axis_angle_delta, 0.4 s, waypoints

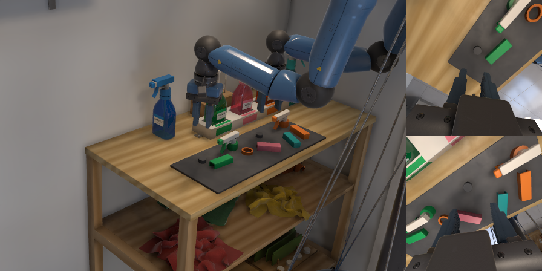R 425 5 126, 0 -1 -100, -38 -93 1, 56. L 449 304 149, 0 0 -100, -89 -45 0, 27. Base. Camera -515 1377 828, 59 -67 -45, -72 -69 7

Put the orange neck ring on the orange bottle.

right position: -2.5 10.5 -4.7; rotation: 0.01 0.01 1.00 39.9
left position: -2.9 7.7 -2.6; rotation: 0.01 0.01 1.00 20.2
base: 0.0 0.0 0.0
